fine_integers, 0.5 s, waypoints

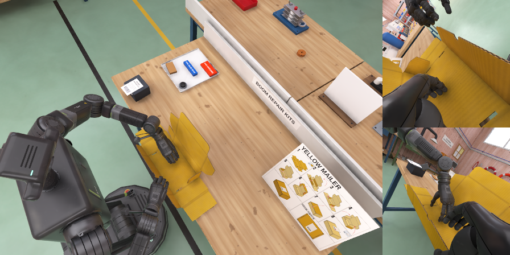R 264 -73 907, 22 35 -91, 66 63 40, 52, tips 14 13 124, 21 80 125, 4 80 125, -12 81 122, -28 83 109. L 403 78 817, 17 -3 -99, 4 100 -2, 81, tips 14 3 124, 20 -93 125, 4 -93 125, -12 -94 122, -28 -95 107. Base. Camera 243 -389 2060, 26 39 -89, 85 -53 1
26433,-7298,90725,11501,27727,6357,5156,1441,1340,12394,2075,7992,12530,409,8002,12494,-1203,8068,12183,-2780,8313,10925,40296,7752,81680,515,29736,-346,8127,1416,337,12396,1951,-9259,12542,405,-9320,12500,-1239,-9376,12169,-2780,-9481,10713,0,0,0

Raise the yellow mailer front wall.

26855,-3748,91047,10153,27647,5793,5181,1453,1306,12395,2071,8012,12531,410,7978,12500,-1206,8049,12181,-2784,8294,10927,39508,7350,79931,865,29876,-322,6700,2012,-867,12507,2337,-9465,12538,370,-9298,12522,-1235,-9369,12167,-2778,-9440,10736,-5,-4,-2
